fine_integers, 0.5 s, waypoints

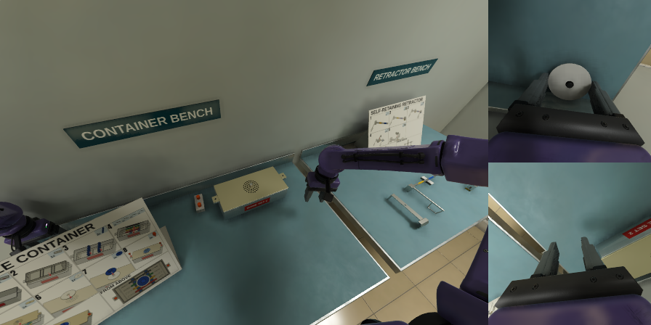R 489 -306 952, 0 0 -100, 13 99 0, 44. L 448 675 849, 5 1 -100, -34 94 -1, 79. Base. Camera 131 -7 1538, 69 -6 -72, -9 -100 0
48859,-30634,95210,1979,31339,11,4427,44789,67488,84928,-5287,30481,37,7887,0,0,0

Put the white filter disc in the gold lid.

48854,-30650,95212,1983,31351,-7,4427,44867,62925,94746,-5957,30412,81,7626,1,0,-2
